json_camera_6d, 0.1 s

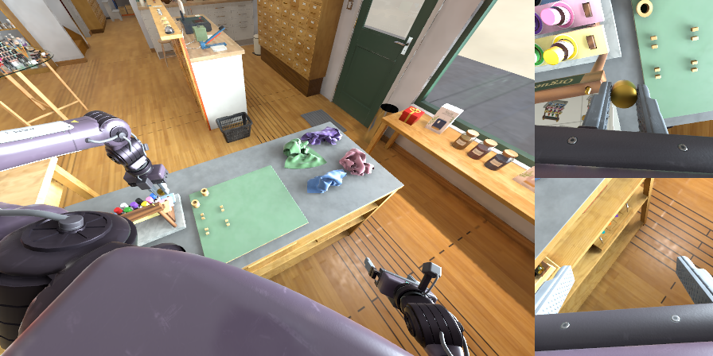R 368 282 542, 26 0 96, 91 32 -25, 110. L -395 50 663, 1 61 79, 99 -13 9, 26. Base. Camera 835, 0 -61 -79
{"right": {"position": [0.368, 0.282, 0.542], "rotation": [0.310, -0.947, -0.082, 0.913, 0.321, -0.251], "gripper": 0.110}, "left": {"position": [-0.395, 0.050, 0.663], "rotation": [-0.160, -0.782, 0.602, 0.987, -0.130, 0.093], "gripper": 0.026}, "base": [0.000, 0.000, 0.000]}

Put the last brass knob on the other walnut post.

{"right": {"position": [0.368, 0.282, 0.542], "rotation": [0.310, -0.947, -0.082, 0.913, 0.321, -0.251], "gripper": 0.110}, "left": {"position": [-0.424, 0.067, 0.655], "rotation": [-0.337, -0.745, 0.575, 0.941, -0.271, 0.201], "gripper": 0.001}, "base": [0.000, 0.000, 0.000]}
